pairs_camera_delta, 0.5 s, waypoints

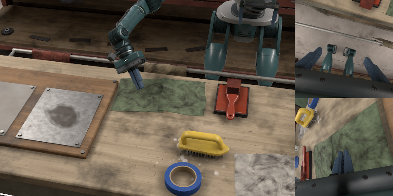R -28 -46 1583, 39 92 -5, -81 37 45, 3. L 417 -292 1606, 2 75 66, -98 -13 18, 110. Camera 1902, -2 -75 -66

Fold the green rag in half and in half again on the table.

R: position x=+42 y=-6 z=-20 rotation rx=+12.8 ry=-8.1 rz=-1.0 grip=+62 | L: position x=+0 y=+0 z=+0
